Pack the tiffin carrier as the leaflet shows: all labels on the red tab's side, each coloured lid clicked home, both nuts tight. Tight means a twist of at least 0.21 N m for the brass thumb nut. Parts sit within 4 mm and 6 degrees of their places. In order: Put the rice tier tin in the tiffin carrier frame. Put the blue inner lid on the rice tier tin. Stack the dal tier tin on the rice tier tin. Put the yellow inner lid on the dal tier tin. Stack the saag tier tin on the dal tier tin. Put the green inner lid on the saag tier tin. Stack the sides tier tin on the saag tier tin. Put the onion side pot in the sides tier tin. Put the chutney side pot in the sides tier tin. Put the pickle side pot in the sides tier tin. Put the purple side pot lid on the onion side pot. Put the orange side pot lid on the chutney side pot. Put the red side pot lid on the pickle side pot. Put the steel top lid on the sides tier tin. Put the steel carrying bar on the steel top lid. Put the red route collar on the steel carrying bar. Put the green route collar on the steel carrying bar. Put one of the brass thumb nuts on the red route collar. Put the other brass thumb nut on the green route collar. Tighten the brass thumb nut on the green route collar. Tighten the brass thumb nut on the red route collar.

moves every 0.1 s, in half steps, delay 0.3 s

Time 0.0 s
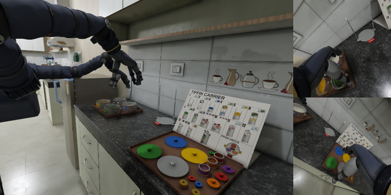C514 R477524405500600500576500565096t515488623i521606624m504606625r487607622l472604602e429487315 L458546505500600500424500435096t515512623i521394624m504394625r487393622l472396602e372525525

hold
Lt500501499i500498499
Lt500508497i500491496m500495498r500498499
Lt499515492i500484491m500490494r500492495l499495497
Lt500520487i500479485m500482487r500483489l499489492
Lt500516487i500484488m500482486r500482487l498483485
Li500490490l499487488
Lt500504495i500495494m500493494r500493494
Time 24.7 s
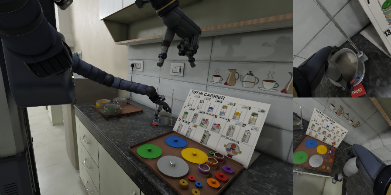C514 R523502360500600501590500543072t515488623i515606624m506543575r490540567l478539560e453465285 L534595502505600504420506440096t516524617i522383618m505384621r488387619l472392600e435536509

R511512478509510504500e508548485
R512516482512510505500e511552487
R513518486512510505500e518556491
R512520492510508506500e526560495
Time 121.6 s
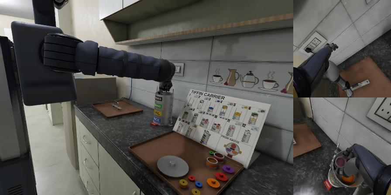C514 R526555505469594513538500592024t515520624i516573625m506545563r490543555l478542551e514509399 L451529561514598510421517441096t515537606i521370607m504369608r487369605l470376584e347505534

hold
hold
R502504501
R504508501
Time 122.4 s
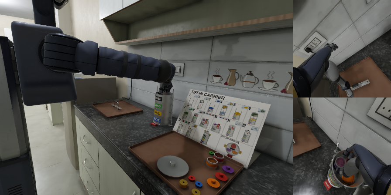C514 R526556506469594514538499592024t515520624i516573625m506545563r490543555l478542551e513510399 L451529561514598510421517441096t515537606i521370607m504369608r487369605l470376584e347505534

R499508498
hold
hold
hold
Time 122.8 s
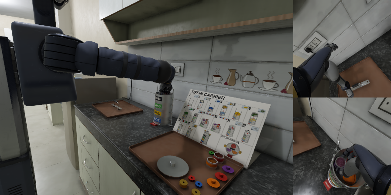C514 R526559506469594513538499592024t515520624i516573625m506545563r490543555l478542551e513510399 L451529561514598510421517441096t515537606i521370607m504369608r487369605l470376584e347506534

R500500500t501504500i500496500
R500498500t499500500i500500501
R500496500t500499500i500501500
R500494500t500497500i500502500
R500482500t500497500i500503499
R500464500
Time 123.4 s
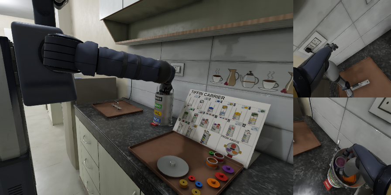C514 R526559505469594514538499592025t515519624i515574626m506545563r490543555l478542551e513511399 L451529561514598510421517441096t515537606i521370607m504369608r487369605l470376584e347506534

R499440498m500499504r500498504l500499503
R498424494498502499500i500501500m500498507
R500432477493512496500t501499500m500498508r500498507l501498506
R503452458488522493500i500501500m500500506r500500504l501499503e518448462
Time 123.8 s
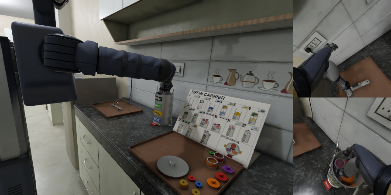C514 R526554506469594513538499592030t514516624i515577625m506545563r490543556l478542551e514509399 L451529561514598510421517441096t515537606i521370607m504369608r487369605l470376584e347506534

R507476429485526492500m500500504r500500504l501498503e521452442
R512496409485528492500l501499503e523462425 Le498498501
R515516398485528492500m500500502r500500502
R517524398486528494500r500500502
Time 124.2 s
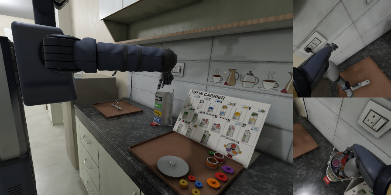C514 R527541499474596511548503588030t515516624i515578625m506543572r490541562l478540556e516500394 L451529561514598510421517441096t515537606i521370607m504369608r487369605l470376584e347505534

R517532400486526494500
R520534403486526494500r500499501l500500501
R523538404486524494500e502496435
R525540406486524494500
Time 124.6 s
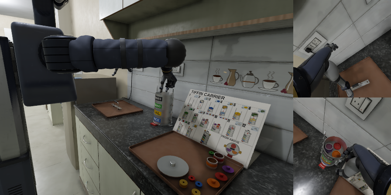C514 R530545478481598506566508575030t515516624i515578625m506543574r490541565l479539559e520494377 L451529560514598510421517441096t515537606i521370607m504369608r487369605l470376584e347505534

R527540405486524494500
R530542406488522493500
R533544410488522493500
R535546411486522494500e493508454
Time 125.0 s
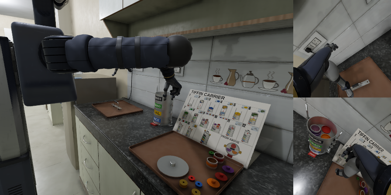C514 R535553457487599499579511561030t515516624i515578625m506543574r490540566l479539560e521494363 L451529561514598510421517441096t515537606i521370607m504369608r487369605l470376584e347505534

R536546413486522494500e492504458
R538546413488524493500
R540546414488524493500
R543548415488522493500
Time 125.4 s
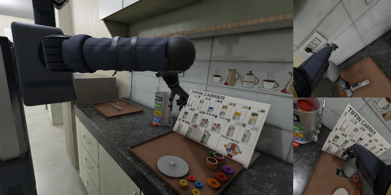C514 R543562437491599492588512546030t515516624i515578625m506543574r490540566l479539560e520496351 L451529561514598510421517441096t515537606i521370607m504369608r487369605l470376584e347505534

R547548416488522493500
R548548420488524493500
R549550422487524491500e497508488
R551550421487524491500
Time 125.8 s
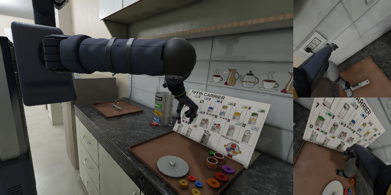C514 R551572419494599485595511529030t515516624i515578625m506543574r490540566l479539560e518499342 L451529561514598510421517441096t515537606i521370607m504369608r487369605l470376584e347505534

R555548422487526491500
R554548425485528492500
R548544435485526492500
R542536449487524491500
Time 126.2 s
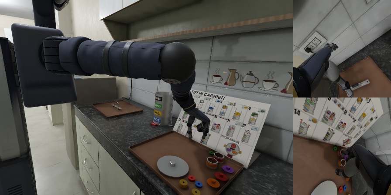C514 R562583401496597477599507510030t515516624i515578625m506543574r490540566l479539560e516502339 L451529561514598510421517441096t515537606i521370607m504369608r487369605l470376584e347506534

R526524468490518494500
R511512487493512496500
R503504495
R502502499498502499500
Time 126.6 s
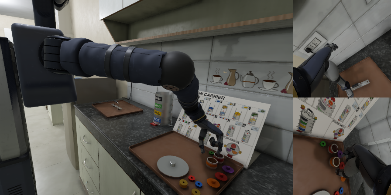C514 R572592388496595468600502491030t515516624i515578625m506543574r490540566l479539560e517507341 L451529561514598510421517441096t515537606i521370607m504369608r487369605l470376584e347506534

hold
R500500500
hold
hold
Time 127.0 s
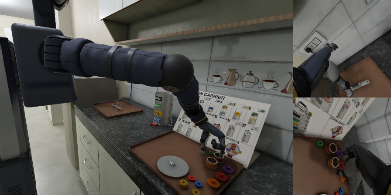C514 R573593387496594466599500487030t515516624i515578625m506543574r490540566l479539560e517508343 L451529561514598510421517441096t515537606i521370607m504369608r487369605l470376584e347506534

hold
R500516500t500498500i500502500
R501532498
R501536498
R500528500
R500516500
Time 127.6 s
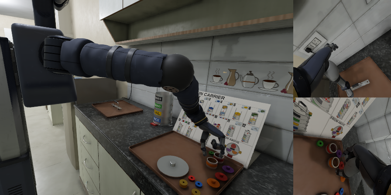C514 R573594387496594466599500487031t515515624i515578625m506543574r490540566l479539560e517508344 L451529561514598510421517441096t515537606i521370607m504369608r487369605l470376584e347506534

R500506500
R500502500
hold
hold
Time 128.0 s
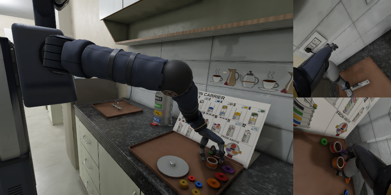C514 R573600387495594465599500487033t515514624i515580625m506543574r490540566l479539560e518511346 L451529561514598510421517441096t515537606i521370607m504369608r487369605l470376584e347506534

hold
R500500500t500505500i500495500
hold
R501502502t500505500
Rt500504500i500496500
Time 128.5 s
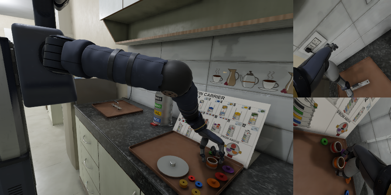C514 R573600387496594466599500487033t515514624i515580625m506543574r490540566l479539560e518512346 L451529561514598510421517441096t515537606i521370607m504369608r487369605l470376584e347506534

R500500500t500504500i500496500
Ri500496500
Rt500501500i500499500
Rt500506499i500495499m500500498r500500498l500501498
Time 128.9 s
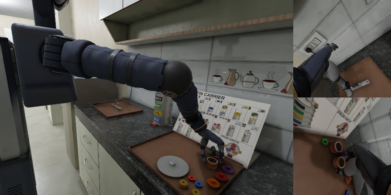C514 R573601387496594466599500487024t515520624i515574625m506543574r490540566l479539560e518512346 L451529561514598510421517441096t515537606i521370607m504369608r487369605l470376584e347506534

Rt500508499i500493499m500500497r500500497l501500497
Ri501493499m500500497r500500497l501500497
Rt500508499i501491499m500500497r500500497l501501497
Rt500509499m500500497r500500497l501501497
Rm500500497r500500497
Rt501509498m500500497r500501497l500500498
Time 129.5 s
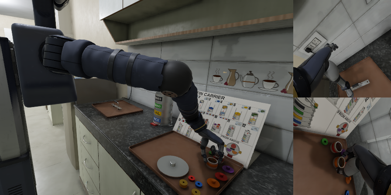C514 R573601387496594466599500487022t515521624i515573625m506543571r490540563l479539557e518512346 L451529561514598510421517441096t515537606i521370607m504369608r487369605l470376584e347506534

R500498500
R500484500m500500497r500501497l500500498
R500464500
R499436502m500500497r500501498l500501498
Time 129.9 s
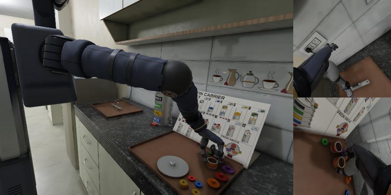C514 R573601387496594466599500487022t515522624i515573625m506544567r490541559l479540554e518512346 L451529561514598510421517441096t515537606i521370607m504369608r487369605l470376584e347506534

R494416510500498500500e499462482
R488408530500496500500e499458488
R479410552500492500500t500508499m500501499r499501499l500501500e504468505
R475418567500492500500e508470523
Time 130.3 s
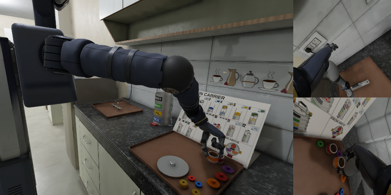C514 R573591387496594466599500487022t515522624i515573625m506544564r490542557l479541551e517509343 L451529561514598510421517441096t515537606i521370607m504369608r487369605l470376584e347506534

R471426575499492502500
R471428581499494502500
R469432583500494500500
R469434583500492500500
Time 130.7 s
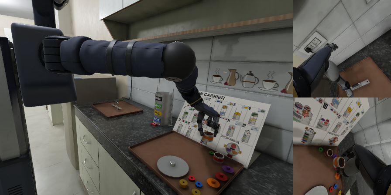C514 R569572398498594466600499493022t515521624i515572625m506544563r490542556l478542551e518501344 L451529561514598510421517441096t515537606i521370607m504369608r487369605l470376584e347506534

R468436584500492500500e507472562
R468440586500494500500e504470567
R467442588500494500500e501472570
R467444590500492500500e498476573
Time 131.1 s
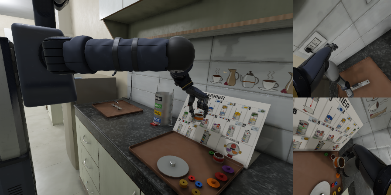C514 R563558416499594466600500498022t515521624i515572625m506544563r489542556l478542551e520496354 L451529561514598510421517441096t515537606i521370607m504369608r487369605l470376584e347506534

R465446591500492500500e494476581
R465448591500494500500e489478580
R466452593500494500500e484478583
R464454595500492500500e478478585
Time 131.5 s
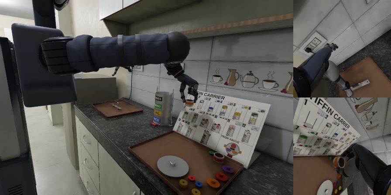C514 R556546435501594466600500503022t515521624i515572625m506544563r489542556l478542551e520490369 L451529561514598510421517441096t515537606i521370607m504369608r487369605l470376584e347506534

R463458596500492500500e472480587
R463462596500492500500
R463466598500492500500
R464476600500490500500
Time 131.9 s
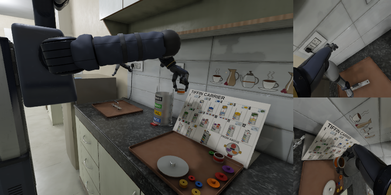C514 R548536455503594465600500508022t515521624i515572625m506544563r489542556l478542551e517486387 L451529561514598510421517441096t515537606i521370607m504369608r487369605l470376584e347506534

R462488600502490499500
R463506598502490499500
R467526588499492498500
R477556565499492498500
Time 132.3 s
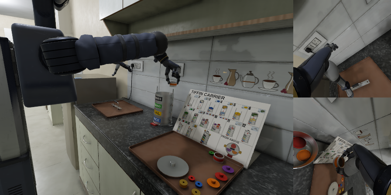C514 R541529476505594465599501515022t515521624i515572625m506544563r489542556l478542551e509484406 L451529561514598510421517441096t515537606i521370607m504369608r487369605l470376584e347506534

R484578540502492499500
R495588518
R501584504e500562506 Le500498500
R502564499
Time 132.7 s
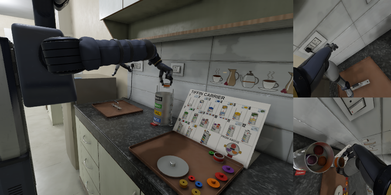C514 R534537493507593465598500521022t515521624i515572625m506544563r489542556l478542551e497489423 L451529561514598510421517441096t515537606i521370607m504369608r487369605l470376584e347506534

R499542498
R500518500
R499508498
hold
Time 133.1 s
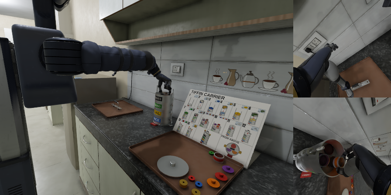C514 R534553495507594466598500522022t515521624i515572625m506544563r489542556l478542551e496500425 L451529561514598510421517441096t515537606i521370607m504369608r487369605l470376584e347506534

hold
R500500500
hold
hold
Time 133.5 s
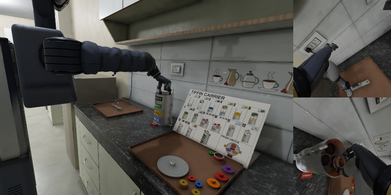C514 R534555495507594466598500522022t515521624i515572625m506544563r489542556l478542551e496502425 L451529561514598510421517441096t515537606i521370607m504369608r487369605l470376584e347506534

hold
R502504499
R504508499
R504512499
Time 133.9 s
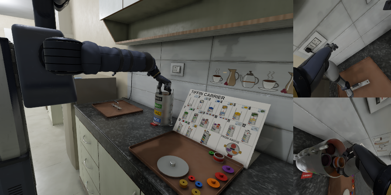C514 R534555495507594466598500522022t515521624i515572625m506544563r489542556l478542551e496502425 L451529561514598510421517441096t515537606i521370607m504369608r487369605l470376584e347506534

R502516499
R500516500
R500514500
R500508500
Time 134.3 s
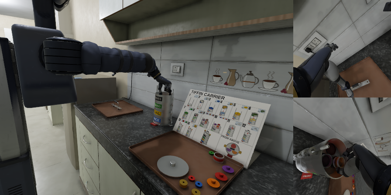C514 R535557495507594466598500522022t515521624i515572625m506544563r489542556l478542551e496503425 L451529561514598510421517441096t515537606i521370607m504369608r487369605l470376584e347506534

hold
hold
Rt500504499i500495499
R500498500t500499500i500499500
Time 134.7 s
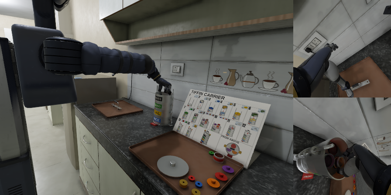C514 R535559495507594466598500522022t515521624i515572625m506544563r489542556l478542551e496504426 L451529561514598510421517441096t515537606i521370607m504369608r487369605l470376584e347506534

Rt500498500i500502500
R499494498t500498500i500503500
R499480498t500497500i500504500
R502462499t500496500i500504500m500499503r500499502l500499501
R500436500m500499506r501497503l500500503
R499414498m500500506r500498506l500499503
R499406498m500500506r500499504l501498506
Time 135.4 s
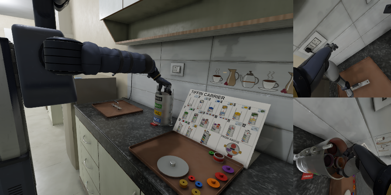C514 R535557495507594466598500522027t515518624i515575625m506544563r489542556l478542551e496503425 L451529561514598510421517441096t515537606i521370607m504369608r487369605l470376584e347506534

R502416493m500500505r500500503
R512442476500504500500m500500504r500500502l500500503
R524472454498506501500r500500502l500500502e533478462
R538504429498506501500r500500502e553492437
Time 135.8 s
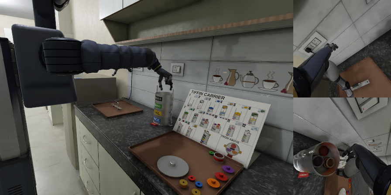C514 R535541495507594466598500522031t515515624i515578625m506544570r490540561l478540555e496495425 L451529561514598510421517441096t515537606i521370607m504369608r487369605l470376584e347506534

R546524414500506500500m500500501r500500502e562506418
R549538407500506500500r500500502l501500501e560520410
R547542408500506500500e551520415
R545548410e543522417
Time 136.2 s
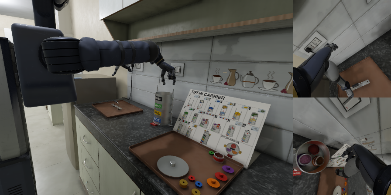C514 R539534486507594466598500519031t515515624i515578625m506544573r490540564l478539559e503491417 L451529561514598510421517441096t515537606i521370607m504369608r487369605l470376584e347505534

R544550413500504500500e536526421
R544552413500506500500e529524419
R546552412e524522425 Le500502500
R544554413501504502500e518520424
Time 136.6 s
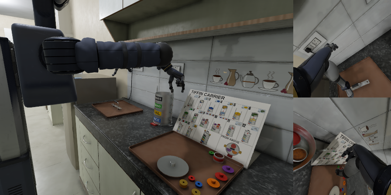C514 R549543466506594466599499515031t515515624i515578625m506544574r490540566l479539560e514495398 L451529561514598510421517441096t515537606i521370607m504369608r487369605l470376584e347505534

R542556413501506502500
R543556415500506500500
R543556415498504501500
R545556417500504500500
